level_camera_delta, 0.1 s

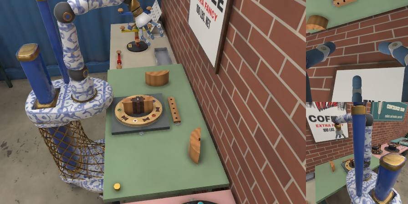R -4 598 1200, 52 84 -18, 62 -23 75, 79, tips 0 -48 146, 41 24 146, -41 24 147. Base. Camera 1068, -1 67 74, 100 2 0

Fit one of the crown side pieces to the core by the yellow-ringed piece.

R500500501500500500501t500501500i500500500m500500500 B500500500
